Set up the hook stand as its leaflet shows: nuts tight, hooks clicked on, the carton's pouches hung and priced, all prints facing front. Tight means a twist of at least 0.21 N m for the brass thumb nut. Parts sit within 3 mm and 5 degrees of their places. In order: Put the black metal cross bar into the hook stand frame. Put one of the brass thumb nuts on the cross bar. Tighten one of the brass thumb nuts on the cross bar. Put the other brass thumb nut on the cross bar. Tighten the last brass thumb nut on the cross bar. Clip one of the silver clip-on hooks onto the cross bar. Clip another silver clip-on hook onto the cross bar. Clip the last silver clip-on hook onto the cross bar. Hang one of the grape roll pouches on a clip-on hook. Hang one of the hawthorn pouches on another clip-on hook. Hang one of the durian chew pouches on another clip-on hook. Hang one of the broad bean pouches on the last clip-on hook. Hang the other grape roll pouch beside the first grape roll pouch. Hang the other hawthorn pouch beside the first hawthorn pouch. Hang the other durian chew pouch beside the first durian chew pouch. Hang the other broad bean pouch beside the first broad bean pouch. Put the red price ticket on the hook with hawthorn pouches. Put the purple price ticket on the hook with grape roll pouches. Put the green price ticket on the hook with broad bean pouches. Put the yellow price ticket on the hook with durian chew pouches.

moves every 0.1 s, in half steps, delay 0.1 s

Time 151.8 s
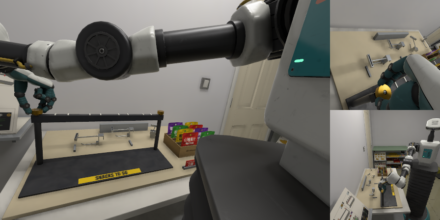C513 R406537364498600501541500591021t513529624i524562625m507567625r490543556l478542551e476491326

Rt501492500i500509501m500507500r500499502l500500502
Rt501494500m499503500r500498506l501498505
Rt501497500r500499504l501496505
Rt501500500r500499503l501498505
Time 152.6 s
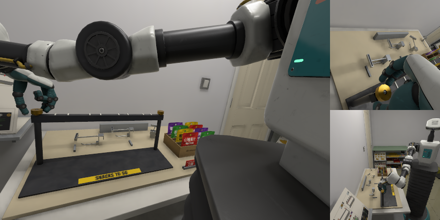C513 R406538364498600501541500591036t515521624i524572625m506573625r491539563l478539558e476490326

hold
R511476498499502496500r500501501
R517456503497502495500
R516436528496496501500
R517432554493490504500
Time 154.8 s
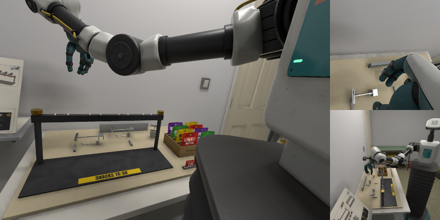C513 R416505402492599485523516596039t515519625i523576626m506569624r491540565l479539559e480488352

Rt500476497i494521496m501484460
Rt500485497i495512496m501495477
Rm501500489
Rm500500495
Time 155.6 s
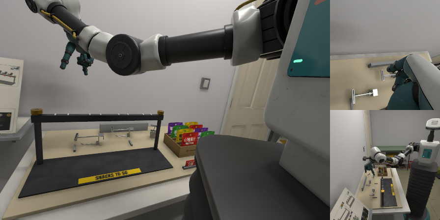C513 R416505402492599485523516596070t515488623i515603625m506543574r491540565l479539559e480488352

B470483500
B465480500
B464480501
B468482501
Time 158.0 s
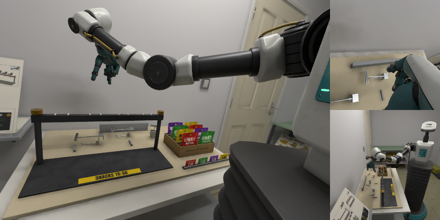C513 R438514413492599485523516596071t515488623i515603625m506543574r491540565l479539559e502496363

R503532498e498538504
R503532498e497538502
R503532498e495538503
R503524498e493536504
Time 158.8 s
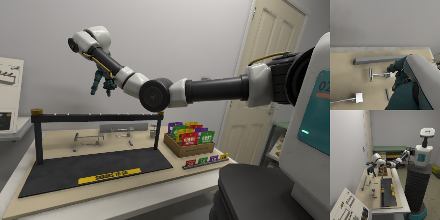C513 R438527413492599485523516596071t515488623i515603625m506543574r491540565l479539559e501511364

hold
hold
hold
hold
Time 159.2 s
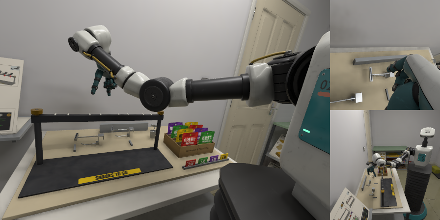C513 R438526413492599485523516596071t515488623i515603625m506543574r491540565l479539559e501511364

hold
hold
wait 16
R498502504494496499500t500515502i500489501
R493510512487492499500t500516502i500488501
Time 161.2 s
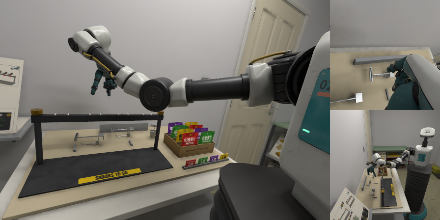C513 R438527413492599485523516596071t515488623i515603625m506543574r491540565l479539559e501511364

R488520522480486499500t500514500i500488500
R488526529474480501500t500509499i500490499
R491528533473474503500t500511500i500489500
R496526534476470507500t500514500i500488500
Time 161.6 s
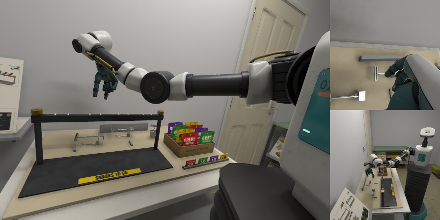C513 R436531416495596472514529595045t515506624i515588625m506543574r491540565l479539559e501505368

R502524532478468510500t500512500i500488500
R507520532482468512500t500509500i500495500
R509520532484466513500t500501500i500495500
R514518532489464512500t500502500
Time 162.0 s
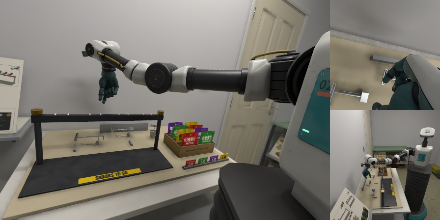C513 R435537423498590456491544589024t515520624i515574625m506543574r491540565l479539559e503499375

R518516531493462514500t500502499i500495499
R519516528494462516500t501510498i501489498m500500498r499500498l500501498
R521516527496464515500t500503500i500497500m500501500r499500500l501500500
R522512526498464516500t500507499i500494499m500500498r500500499l500500499
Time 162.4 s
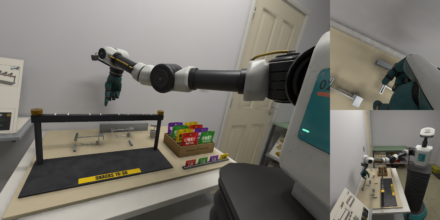C513 R438541430503586450465548580017t515524624i516568625m506543573r490540565l478539559e507499382

R524512525500464514500t499495501i499506501m500500501r500500502l500500501
R524512522501462516500l500500501
R526512521503462515500t500495501m500500502
R529512522504462514500
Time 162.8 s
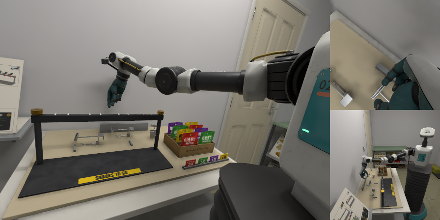C513 R442544436507586450440544567017t515524624i515569625m506543573r490540566l478539559e511501388

R528510520504464514500
R528512517506464516500
R530510516507464514500
R532510515507462514500
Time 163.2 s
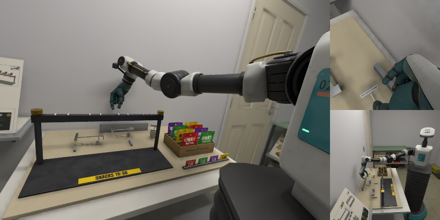C513 R447548441511589456421535550020t515522624i515571625m506543574r490540566l478539560e516504393

R532510512507462514500
R531510510509464513500
R533510509509464513500
R533510509509464513500
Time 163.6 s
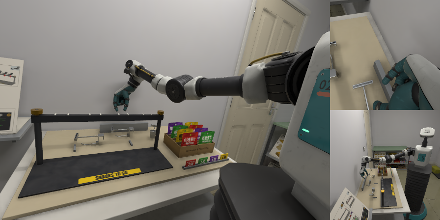C513 R452551445513592464407524529020t515522624i515571625m506543574r490540566l478539560e522508397

R533510507509464513500
R533510507511464512500
R535510505511462512500
R534510504511462512500
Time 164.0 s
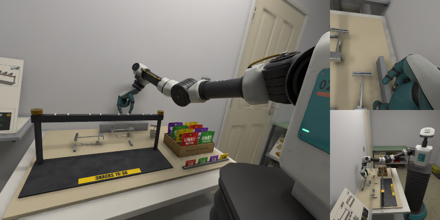C513 R458554448513596474401515505020t515522624i515571625m506543574r490540566l478539560e528511401

R536508503509464513500
R534508501509464513500
R536510500511464512500
R535510498511462512500
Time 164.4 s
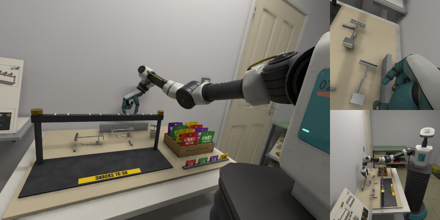C513 R464557450510598484402506479020t515522624i515571625m506543574r490540566l478539560e534513404

R537510497509462513500
R534508497508464512500
R535510495508464512500
R536510493508462512500
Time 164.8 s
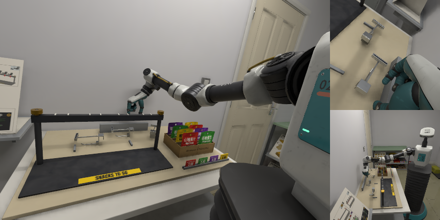C513 R469559451505600492409501457020t515522624i515571625m506543574r490540566l478539560e540515407

R538508492509462513500
R538508492509462513500
R538510492508462512500
R537510490505462511500
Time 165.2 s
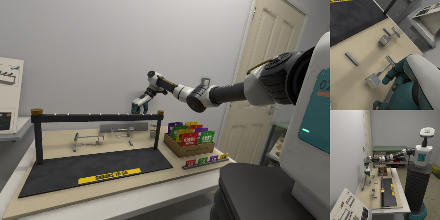C513 R476562451496600499426497433020t515522624i515571625m506543574r490540566l478539560e546516410

R537508487505464511500
R537508487506464513500
R537508487506462513500
R539508486505462511500
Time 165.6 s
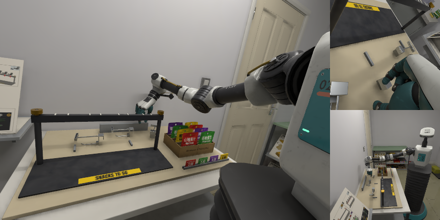C513 R483565450488599502447495415020t515522624i515571625m506543574r490540566l478539560e552517412

R538508484503462512500
R538508484503462512500
R537508483502462511500
R534508482501466509500
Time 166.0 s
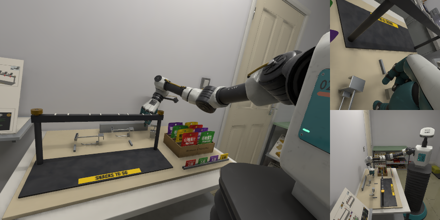C513 R490567448479598500472494404020t515522624i515571625m506543574r490540566l478539560e557516413

R526504485500474507500
R519502489501482504500
R512498492499490503500
hold
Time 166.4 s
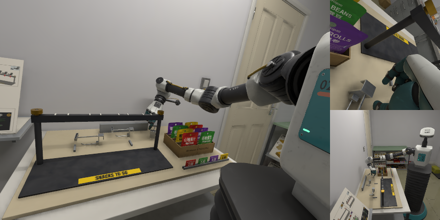C513 R495569445474596496492494401020t515522624i515571625m506543574r490540566l478539560e559516414

R502496496500500500500
hold
hold
R507508496
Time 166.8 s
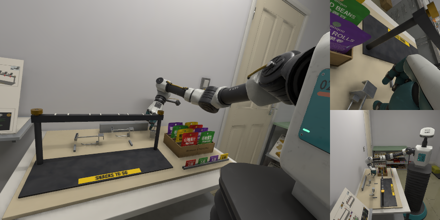C513 R495569445473596496493494400020t515522624i515571625m506543574r490540566l478539560e559516414

R509522496
R508528494
R504524495
R504514495
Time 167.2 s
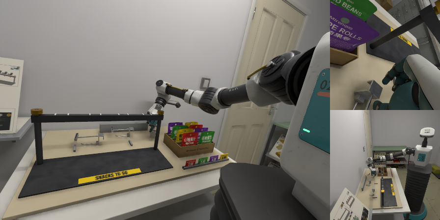C513 R496573445473596495493494400020t515522624i515571625m506543574r490540566l478539560e559518413

hold
hold
R502494496t500506500i500495500
hold
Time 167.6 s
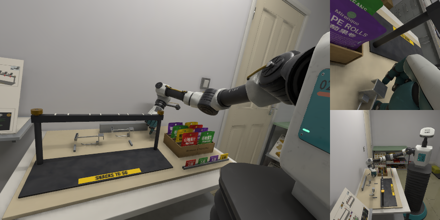C513 R496576445474596496493494400020t515522624i515571625m506543574r490540566l478539560e558519413

Rt500505500i500495500
Rt500505500i500495500
Rt500504500i500495500
Rt500504500i500495500
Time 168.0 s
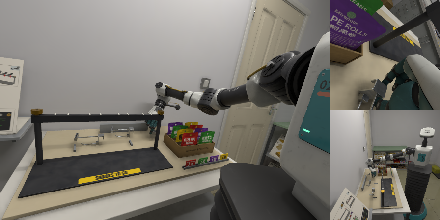C513 R496576445474596496493494400011t515529625i515566626m506543574r490540566l478539560e558519413

Rt501510497i501489497m500500499r500500499l500500499
Rt502521492i503479491m500500497r500500497l501500497
Rt504530487i506470486
Rt503530487i505472487m500500497r500500497l501501497
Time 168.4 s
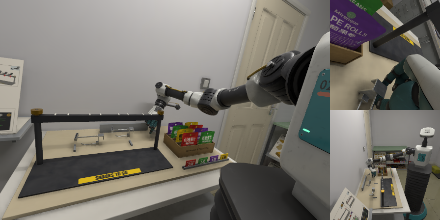C513 R496576445474596496493494400008t515530624i515563625m506543573r490540565l479539558e558519413

Rt503531487i505472487m500500497r500500497l501500497
Rm500500497r500500497l500500498
Rt504530488m500500497r500500497l500500498
hold
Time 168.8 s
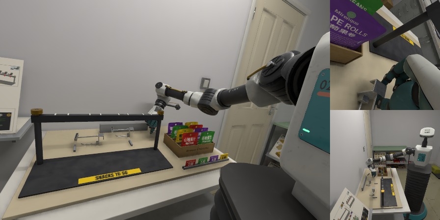C513 R496576445474596496493494400007t514531624i518563625m506544569r490540561l479539555e558519413

Ri503471487m500500497r500501497l500501498
hold
Rt505530487m500500497l500501498
Rr500501499
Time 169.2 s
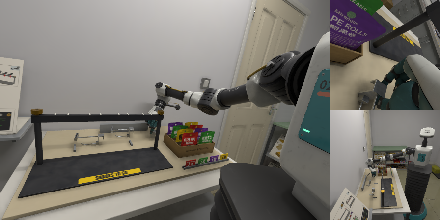C513 R496576445474596496493494400007t514531624i516563625m506544566r490540558l478540553e558519413

hold
Rm500501498r500501499l500501499
hold
hold
